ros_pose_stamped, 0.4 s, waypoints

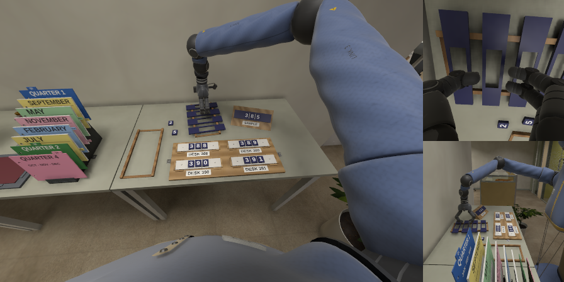R 870 59 50, 0 0 -100, -98 -19 0, 47, tips 0 -36 158, 15 34 160, -15 34 161. Base. Head 1 50. Camera 135 -2 606, 64 1 -77, 1 -100 0
pose: {position: {x: 0.8702, y: 0.0594, z: 0.0499}, orientation: {x: -0.771, y: 0.637, z: 0.002, w: 0.001}}
gripper: {position: 0.0473}
thumb: {thumb_x: 0.0000, thumb_y: -0.0355, thumb_z: 0.1583}
index: {index_x: 0.0152, index_y: 0.0344, index_z: 0.1598}
middle: {middle_x: -0.0152, middle_y: 0.0341, middle_z: 0.1606}
base: {forward: 0.0000, left: 0.0000, turn_left: 0.000}
head: {pan: 0.011, tilt: 0.866}

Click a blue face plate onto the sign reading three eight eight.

pose: {position: {x: 0.8711, y: 0.0604, z: 0.0184}, orientation: {x: -0.768, y: 0.641, z: 0.003, w: 0.001}}
gripper: {position: 0.0475}
thumb: {thumb_x: 0.0000, thumb_y: -0.0354, thumb_z: 0.1583}
index: {index_x: 0.0152, index_y: 0.0345, index_z: 0.1597}
middle: {middle_x: -0.0152, middle_y: 0.0348, middle_z: 0.1605}
base: {forward: 0.0000, left: -0.0001, turn_left: 0.000}
